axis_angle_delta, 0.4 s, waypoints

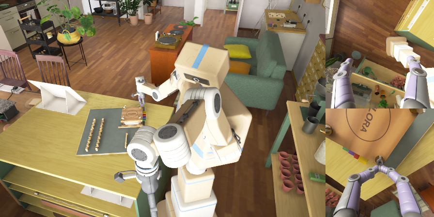R 234 -693 105, 1 -3 -100, 34 -94 4, 0, tips 0 -8 146, 0 7 147. L 339 423 616, 0 0 -100, 0 -100 0, 126, tips 0 75 146, 0 -74 147. Base. Camera 371 775 1241, -16 -76 -63, -97 22 -1

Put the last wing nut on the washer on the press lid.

right position: 0.0 0.0 -0.6; thumb: 0.0 0.8 -0.4; index: 0.0 -1.3 -0.6
left position: 0.0 0.0 0.0
base: 0.0 0.0 0.0
